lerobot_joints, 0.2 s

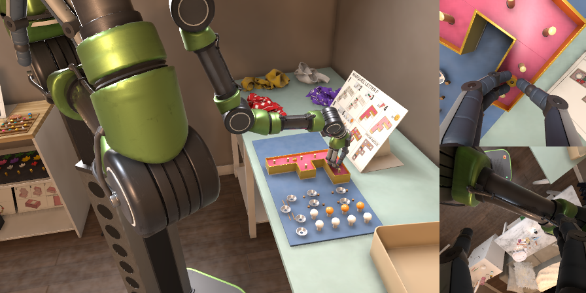R joints 29 79 128 20 115 -14, 234 -343 1599, 0 0 -100, 100 0 0, 126, tips 0 -75 146, 12 74 147, -12 74 147. L joints 36 10 72 -21 -48 -145, 468 537 863, -1 -2 -100, 47 88 -2, 8, tips 0 14 145, 12 -10 147, -12 -11 146. Torso joints 791. Base. Camera 624 -626 1736, -42 71 -56, 89 45 -9
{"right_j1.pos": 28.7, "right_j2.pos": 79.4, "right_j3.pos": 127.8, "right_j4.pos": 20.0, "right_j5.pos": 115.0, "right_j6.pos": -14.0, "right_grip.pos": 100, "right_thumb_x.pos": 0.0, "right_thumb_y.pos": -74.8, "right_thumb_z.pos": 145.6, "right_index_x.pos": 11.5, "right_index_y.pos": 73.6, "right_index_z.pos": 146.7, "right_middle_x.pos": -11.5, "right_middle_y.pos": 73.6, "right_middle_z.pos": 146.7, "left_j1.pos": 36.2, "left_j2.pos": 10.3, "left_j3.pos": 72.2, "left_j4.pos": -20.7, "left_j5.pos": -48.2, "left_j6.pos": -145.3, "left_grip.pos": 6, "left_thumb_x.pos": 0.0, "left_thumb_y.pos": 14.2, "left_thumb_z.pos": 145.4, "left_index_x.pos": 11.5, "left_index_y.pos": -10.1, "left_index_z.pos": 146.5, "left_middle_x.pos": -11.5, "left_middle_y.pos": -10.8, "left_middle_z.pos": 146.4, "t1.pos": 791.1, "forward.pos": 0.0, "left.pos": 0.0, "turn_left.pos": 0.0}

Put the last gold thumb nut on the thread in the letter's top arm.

{"right_j1.pos": 28.9, "right_j2.pos": 79.5, "right_j3.pos": 127.8, "right_j4.pos": 20.0, "right_j5.pos": 114.9, "right_j6.pos": -14.1, "right_grip.pos": 100, "right_thumb_x.pos": 0.0, "right_thumb_y.pos": -74.8, "right_thumb_z.pos": 145.6, "right_index_x.pos": 11.5, "right_index_y.pos": 73.6, "right_index_z.pos": 146.8, "right_middle_x.pos": -11.5, "right_middle_y.pos": 73.6, "right_middle_z.pos": 146.8, "left_j1.pos": 36.2, "left_j2.pos": 9.5, "left_j3.pos": 75.6, "left_j4.pos": -19.9, "left_j5.pos": -50.7, "left_j6.pos": -146.5, "left_grip.pos": 8, "left_thumb_x.pos": 0.0, "left_thumb_y.pos": 14.4, "left_thumb_z.pos": 144.9, "left_index_x.pos": 11.5, "left_index_y.pos": -12.1, "left_index_z.pos": 146.5, "left_middle_x.pos": -11.5, "left_middle_y.pos": -12.8, "left_middle_z.pos": 146.4, "t1.pos": 791.1, "forward.pos": 0.1, "left.pos": 0.0, "turn_left.pos": 0.0}
